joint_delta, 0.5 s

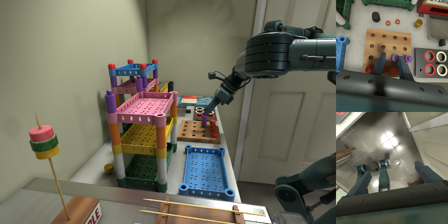R joints 111 72 -96 126 -76 98 -126, 347 -288 233, 0 0 -100, 0 -100 0, 110. L joints 90 19 -104 98 -128 78 98, 541 50 107, 56 11 -82, 18 -98 0, 31. Torso joints 340. Base. Camera 348 751 379, 45 -82 -36, -88 -48 -2

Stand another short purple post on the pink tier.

L487470500473493499506500 B500500500
